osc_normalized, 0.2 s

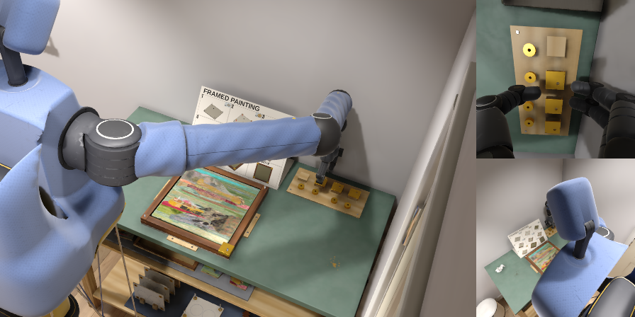R 862 -601 65, 0 0 -100, 100 0 0, 48, tips 0 -36 160, 15 34 161, -15 35 161. Base. Camera -646 -861 1571, 66 28 -70, 43 -90 5

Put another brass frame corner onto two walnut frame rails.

[0.004, 0.015, -0.087, 0.000, 0.000, 0.000, 0.37, 0.000, 0.000, 0.000, 0.000, 0.000, 0.000, 0.000, 0.000, 0.000, 0.000, 0.000, 0.000]
